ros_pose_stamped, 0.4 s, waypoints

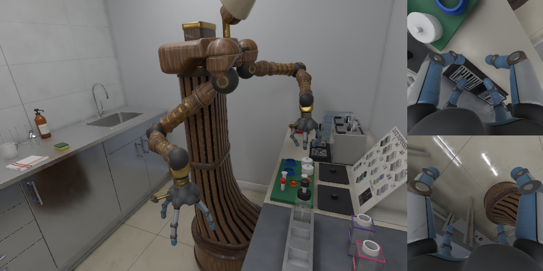R 3 -616 57, 0 0 -100, 0 100 0, 195, tips 0 -110 179, 109 0 179, 0 109 179, -109 0 179. L 460 166 89, 5 -1 -100, -100 8 -5, 71, tips 0 45 179, 46 0 179, 0 -45 179, -45 0 179. Base. Camera 383 -1243 695, -37 86 -36, 93 36 -9
right_pose: {position: {x: 0.0028, y: -0.6165, z: 0.0570}, orientation: {x: 0.000, y: -1.000, z: 0.000, w: 0.001}}
right_gripper: {position: 0.1954}
right_thumb: {thumb_x: 0.0000, thumb_y: -0.1096, thumb_z: 0.1789}
right_index: {index_x: 0.1094, index_y: 0.0000, index_z: 0.1790}
right_middle: {middle_x: 0.0000, middle_y: 0.1094, middle_z: 0.1790}
right_ring: {ring_x: -0.1094, ring_y: 0.0000, ring_z: 0.1790}
left_pose: {position: {x: 0.4599, y: 0.1664, z: 0.0892}, orientation: {x: -0.677, y: 0.735, z: -0.023, w: 0.015}}
left_gripper: {position: 0.0711}
left_thumb: {thumb_x: 0.0000, thumb_y: 0.0454, thumb_z: 0.1787}
left_index: {index_x: 0.0456, index_y: -0.0001, index_z: 0.1791}
left_middle: {middle_x: -0.0002, middle_y: -0.0453, middle_z: 0.1788}
left_ring: {ring_x: -0.0453, ring_y: -0.0002, ring_z: 0.1787}
base: {forward: 0.0000, left: 0.0000, turn_left: 0.000}

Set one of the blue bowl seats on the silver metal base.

right_pose: {position: {x: 0.0029, y: -0.6168, z: 0.0564}, orientation: {x: 0.000, y: -1.000, z: -0.001, w: 0.001}}
left_pose: {position: {x: 0.4116, y: 0.0849, z: 0.0920}, orientation: {x: -0.503, y: 0.864, z: -0.009, w: 0.005}}
left_gripper: {position: 0.0714}
left_thumb: {thumb_x: 0.0000, thumb_y: 0.0455, thumb_z: 0.1787}
left_index: {index_x: 0.0458, index_y: -0.0001, index_z: 0.1790}
left_middle: {middle_x: -0.0005, middle_y: -0.0457, middle_z: 0.1784}
left_ring: {ring_x: -0.0446, ring_y: -0.0002, ring_z: 0.1787}
base: {forward: 0.0000, left: -0.0001, turn_left: 0.000}
